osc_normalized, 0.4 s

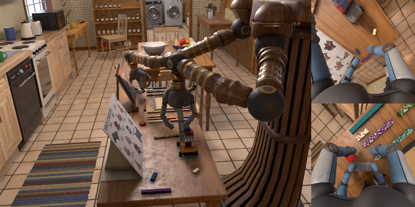R 716 -647 819, -23 -30 -93, -17 95 -27, 68, tips 0 -41 176, 38 0 175, 5 47 178, -47 -5 178. L 474 335 994, 0 -1 -100, -100 -6 0, 40, tips 0 30 179, 145 0 158, 0 -30 178, -146 0 158. Base. Camera 510 1501 1598, 5 -92 -39, -100 -3 -4

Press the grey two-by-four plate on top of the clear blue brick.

[0.001, 0.003, 0.151, 0.000, 0.000, 0.000, 0.46, 0.000, 0.000, 0.000, 0.000, 0.000, 0.000, 0.000, 0.000, 0.000, 0.000, 0.000, 0.000, 0.000, 0.000, 0.000, 0.000, 0.000, 0.000, 0.58, 0.000, 0.000, 0.000, 0.000, 0.000, 0.000, 0.000, 0.000, 0.000, 0.000, 0.000, 0.000, 0.000, 0.000, 0.000]
